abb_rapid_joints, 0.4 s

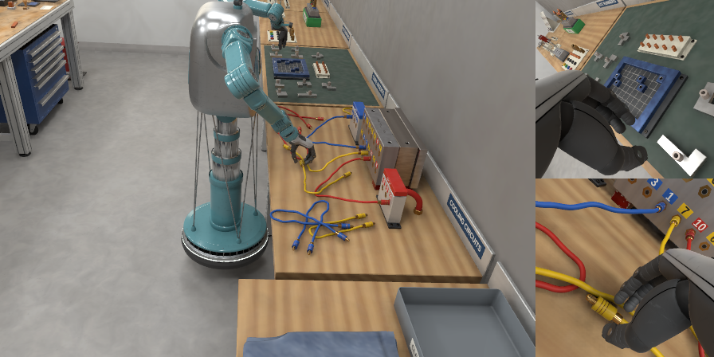R joints 67 88 -116 122 -2 -26 92, 317 -366 34, 0 10 -99, 100 10 1, 26, tips 15 26 124, 21 67 125, 4 68 125. L joints 99 109 -100 141 49 -96 101, 273 503 236, 0 0 -100, -34 -94 0, 28, tips 15 -25 124, 21 -68 125, 4 -68 125. Torso joints 403. Base. Camera 70 -2014 987, 6 84 -54, 100 -3 6
T_ROB_R: MoveAbsJ [66.6,88.3,-116.5,122.0,-2.0,-25.5,91.6], vmax, fine, tool0;
T_ROB_R: g_MoveTo 26.5;
T_ROB_R: Set_thumb [15.4,26.1,124.2];
T_ROB_R: Set_index [21.2,67.1,124.9];
T_ROB_R: Set_middle [4.4,67.9,125.0];
T_ROB_L: MoveAbsJ [99.3,109.2,-100.0,141.1,49.0,-95.9,100.8], vmax, fine, tool0;
T_ROB_L: g_MoveTo 28.2;
T_ROB_L: Set_thumb [14.9,-25.0,124.1];
T_ROB_L: Set_index [21.0,-68.1,125.3];
T_ROB_L: Set_middle [4.3,-68.2,124.9];
Set_torso [402.6];
Set_base [0.0,0.0,0.0];

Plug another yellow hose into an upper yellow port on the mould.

T_ROB_R: MoveAbsJ [63.6,86.0,-116.9,119.7,-10.2,-25.8,99.6], vmax, fine, tool0;
T_ROB_R: Set_thumb [15.5,27.2,124.2];
T_ROB_R: Set_index [21.2,68.5,124.9];
T_ROB_R: Set_middle [4.4,66.9,125.0];
T_ROB_L: MoveAbsJ [99.3,109.1,-100.0,141.1,49.0,-95.9,100.8], vmax, fine, tool0;
Set_base [-0.2,0.0,0.0];
